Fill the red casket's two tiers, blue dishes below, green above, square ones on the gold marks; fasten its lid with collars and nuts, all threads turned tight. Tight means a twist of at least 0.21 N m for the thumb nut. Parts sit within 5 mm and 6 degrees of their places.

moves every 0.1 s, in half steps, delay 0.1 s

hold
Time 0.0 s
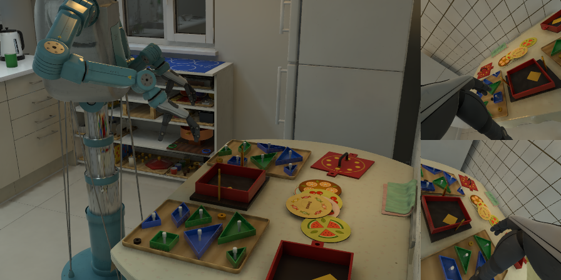C521 R472639625500600500600500501096t515488623i523605624m506606625e384568599 L468636720500600500400500499096t515512623i524395624m506394625e407613779

hold
Li501500500
Li502500500m501500500
Lm502500500
Li502500500
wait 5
Ri501500500
Ri502500500m501500500
Rm502500500
Rm502500500
hold
Ri501500500
hold
Ri501498501 Li500502501
R500490500t500505501i500491501m500494500 L500490500t500495501i500509501m500506500e510498502
R500474500t500511501i500486501m500488500 L500474500t500489501i500514501m500512500e525492506
R504446504500498500500t500512501i500488500m500488500 L503448509t500489501i500512500m500512500e549484517
R513416510500496500500t500513500i500490499m500488500 L508424523t500487500i500510499m500512500e559480518
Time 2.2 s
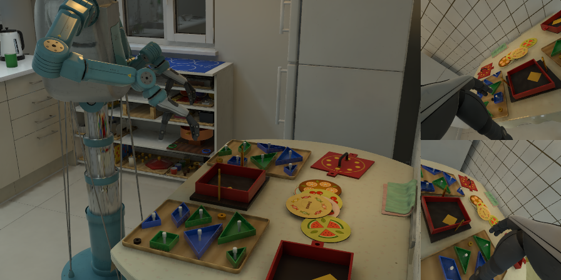C521 R472636625500600500600500501091t515493624i524596626m506601625e383566598 L468634720500600500400500499091t515507624i524404626m506399625e409613780

R519422517500492500500t500512500i500489500m500488500 L511432534t500488500i500511500m500512500e545486515
R525454523500490500500t500512500i500488500m500488500 L512460536t500488500i500512500m500512500e521494516
R529478522500488500500t500513500i500487500m500488500 L512482536t500487500i500513500m500512500e508498520
R529486519500490500500t500511500i500488500m500488500e543472495 L512490536500498500500t500489500i500512500m500512500e504498524
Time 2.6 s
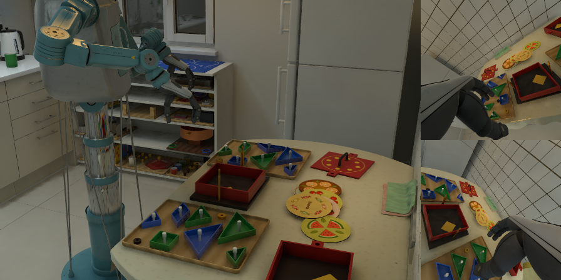C521 R477622629500600500600500507058t515510624i524581625m506584625e391553595 L470621727500600500400500499058t515491624i524419625m506416625e418610785

R529488519500490500500t500510500i500488500m500488500e524520505 L512492536500498500500t500490500i500512500m500512500
R528488523500490500500t500509500i500490500m500488500e514554512 L511492534t500491500i500510500m500512500
R535488528500486500500t500509500i500495500m500493500e521578522 L513490543t500491500i500505500m500505500
R558488544500478500500t500508500i500497500m500495500e547604541 L523490570500498500500t500491500i500503500m500505500
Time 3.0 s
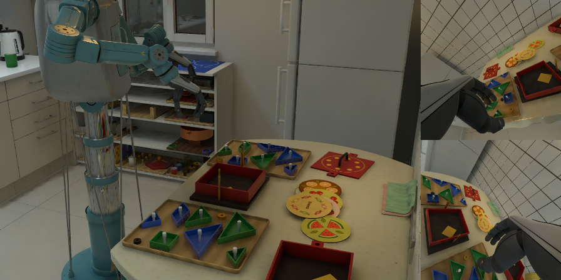C521 R482620632500600500599500514034t515520624i524568625m506571625e394558596 L472619734500600500400500498035t515480624i524432625m506429625e419610788

R581490564501468501500t500504500m500497500e581602556 L532492597t500495499i500504499m500504499
R594492578500464500500t500499500m500499500 L536496613500498500500t500499500i500501500m501502500
R599494583499462499500t500505499i499496499m500496499 L537498617501496501500t500497499i500502499m500502499
R599494580500462497500t500502500i500499500m500499500 L537498617t501485496i499506498m500506497
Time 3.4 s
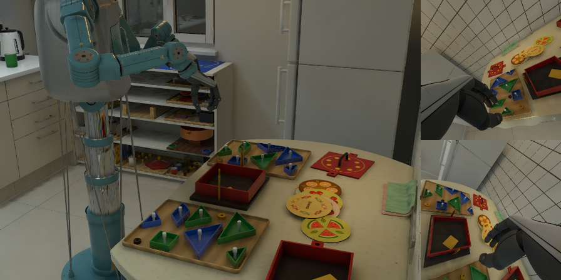C521 R499618646499600500593501537025t515526624i524565625m506566625e415580610 L478618755500600500400500496023t515473624i524436625m506434625e417608806

R599496577501462499500t500505499i500498499m500498499 L537498617500498500500t500499500i500499500m500501500
R595498576501462499500t500500501i500501500m500501500 L536500618t500496499i500501500m500502500
R588498571499466499500t500499500 L537502620500496500500t501493498i499504499m500504499
R574498560499472499500 L538500618t500504501i500498501m500498501
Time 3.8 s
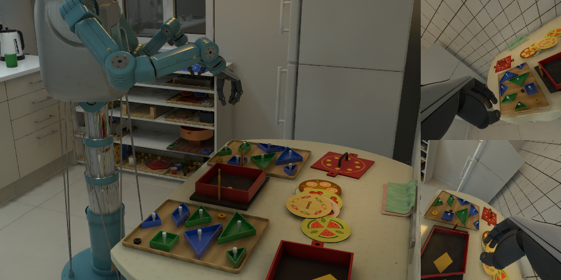C521 R520617663499600501579500561019t515530624i524563625m506564625e438580627 L486617780500600500400500495015t516467623i524438624m506437624e413604822

R557498545500478497500 L537500617501496499500
R539500529500484497500 L536500615m500496502
R524500516499492499500 L534500617
R510500507 L536498618500498500500
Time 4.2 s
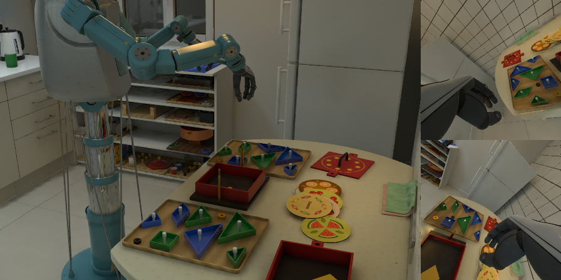C521 R531617672500600500569500573021t515528624i523564625m506565625e448576638 L494617804500600500400500493020t515470624i524436625m506435625e410598833

R503502503 L538500618500496500500
R501500499501500499500 L537500617
L537498617501496499500
R500500500500500500500 L536498618
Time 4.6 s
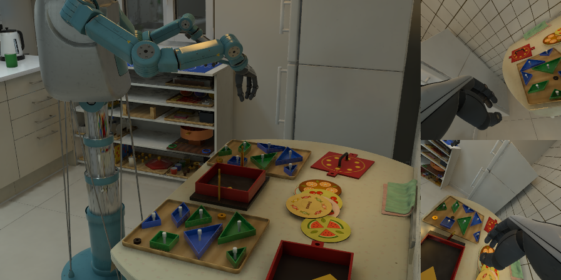C521 R531617672500600500568500573021t515528624i523564625m506565625e448576638 L502617829499600500400499491020t515471624i524436625m506435625e411591840

L537500617
R500500500 L534500611501498499500
L533500604501496499500
L528500587
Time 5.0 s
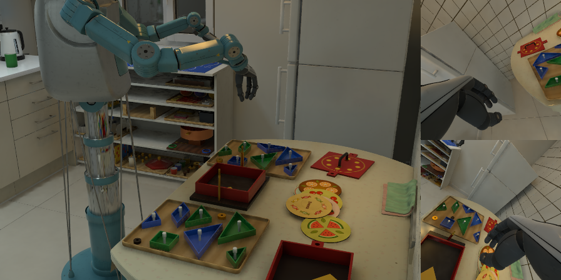C521 R531617672500600500568500573021t515528624i523564625m506565625e448576638 L509617853500600500401500489020t515471624i524436625m506435625e417584844

L521500568
L515500544
L509500527
hold
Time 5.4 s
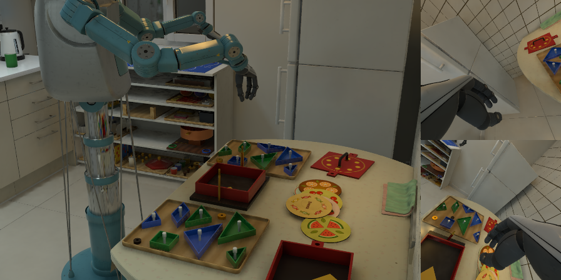C521 R531617672500600500568500573021t515528624i523564625m506565625e448576638 L513617866500600500401500489020t515471624i524436625m506435625e422580844

L501500504
hold
L500500500
hold
B501500497
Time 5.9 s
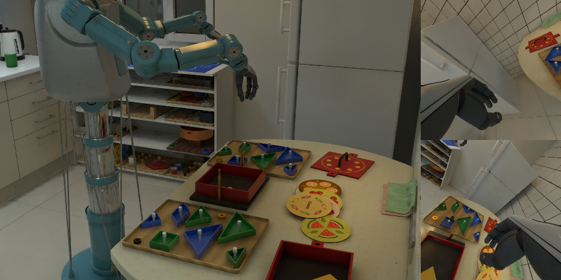C521 R531617672500600500568500573021t515528624i523564625m506565625e448576638 L514617867500600500401500489020t515471624i524436625m506435625e423580844

B503499488
B506499475
B510498462
B513497451
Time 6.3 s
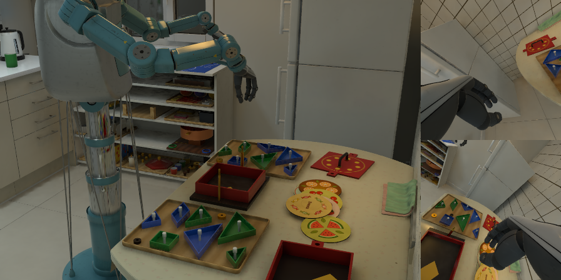C521 R529617661500600500573500568021t515528624i523564625m506565625e444576633 L525617857500600500400500496020t515471624i524436625m506435625e433580840

B515497442
B517496434
B518496429
B519496426
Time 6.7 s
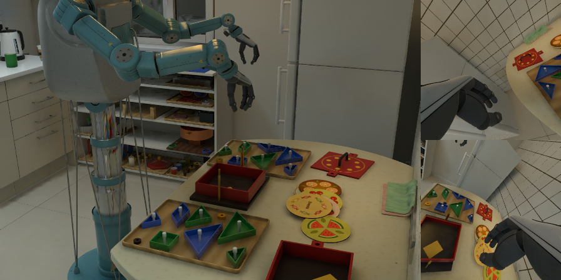C521 R520617632500600500585500552021t515528624i523564625m506565625e431576621 L555617825500600500401500515020t515471624i524436625m506435625e461580826

B519496426
B519495428
B518496433
B516496439
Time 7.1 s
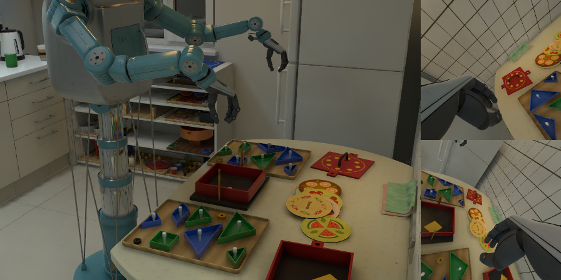C521 R504617601500600500595500532021t515528624i523564625m506565625e414576611 L580617781500600500407500537020t515471624i524436625m506435625e489579804

B513497448
L499500501 B510498458
B507499470
B504499483
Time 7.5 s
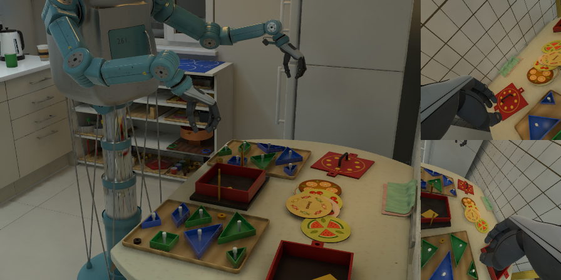C521 R491617586500600500598500520021t515528624i523564625m506565625e404576607 L590617755500600501412500548020t515471624i524436625m506435625e501580790

hold
hold
hold
hold
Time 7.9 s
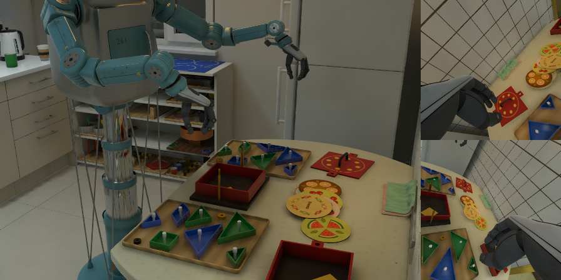C521 R489617584500600500598500518021t515528624i523564625m506565625e402576606 L591617752500600500413500550020t515471624i524436625m506435625e503580787

hold
hold
R500504500 L500504500
R500510500e501512501 L500510500e500510500
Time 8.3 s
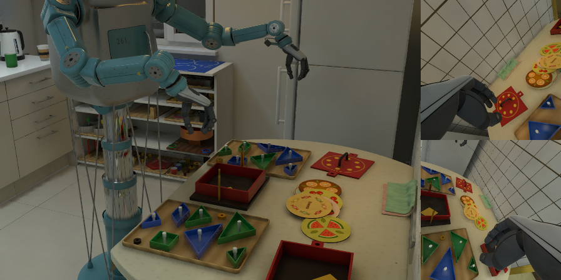C521 R489617584500600500598500518021t515528624i523564625m506565625e402576606 L591617751500600500413500550020t515471624i524436625m506435625e503580787

R500518500e501524501 L500518500e500520500
R500528500e501534501 L500526500e500530500
R500534500e501540501 L500534500e500536500
R500542500e501546501 L500542500e500542500
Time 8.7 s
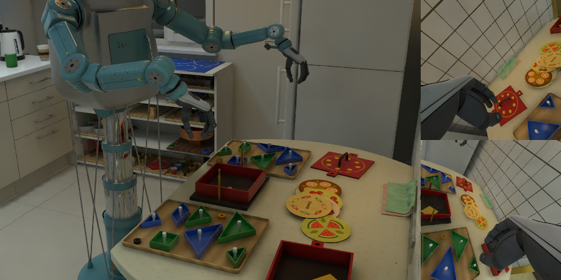C521 R489623584500600500598500518021t515528624i523564625m506565625e402583607 L591623751500600500413500550020t515471624i524436625m506435625e503585787

R500548500e501550501 L500548500e500544500
R500552500e501550501 L500552500e500546500
R501546501e500546500 L500548500e500544500
R501542501e501544499 L500542500e501542501
